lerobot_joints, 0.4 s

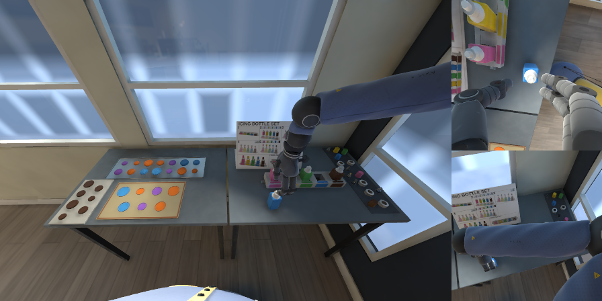R joints 115 33 -120 128 -66 6 -19, 592 -129 964, 1 0 -100, -94 -34 -1, 55, tips 0 -39 176, 15 38 178, -15 38 178. Torso joints 704. Base. Camera 138 14 1527, 73 17 -66, 23 -97 0
{"j1.pos": 114.5, "j2.pos": 32.7, "j3.pos": -119.6, "j4.pos": 127.8, "j5.pos": -65.7, "j6.pos": 6.2, "j7.pos": -18.6, "grip.pos": 36, "thumb_x.pos": 0.0, "thumb_y.pos": -39.3, "thumb_z.pos": 176.3, "index_x.pos": 15.2, "index_y.pos": 38.1, "index_z.pos": 178.1, "middle_x.pos": -15.2, "middle_y.pos": 38.1, "middle_z.pos": 178.1, "t1.pos": 703.6, "forward.pos": 0.0, "left.pos": 0.0, "turn_left.pos": 0.0}

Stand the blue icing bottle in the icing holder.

{"j1.pos": 113.4, "j2.pos": 32.7, "j3.pos": -119.9, "j4.pos": 128.8, "j5.pos": -65.5, "j6.pos": 5.1, "j7.pos": -18.6, "grip.pos": 36, "thumb_x.pos": 0.0, "thumb_y.pos": -39.5, "thumb_z.pos": 176.3, "index_x.pos": 15.2, "index_y.pos": 38.2, "index_z.pos": 178.0, "middle_x.pos": -15.2, "middle_y.pos": 38.3, "middle_z.pos": 178.1, "t1.pos": 703.7, "forward.pos": 0.0, "left.pos": 0.0, "turn_left.pos": 0.0}
